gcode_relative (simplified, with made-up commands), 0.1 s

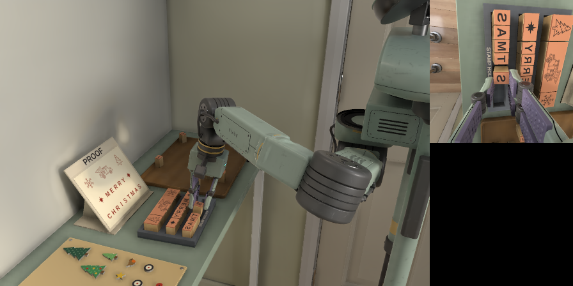R 577 142 59, 17 3 -98, 97 17 17, 21. Base. Camera 170 936 633, 38 -82 -42, -91 -42 0

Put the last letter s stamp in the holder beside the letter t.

G91 G1 X-0.2 Y0.4 Z-2.1 A0.2 B0.1 C-0.5 S0.1
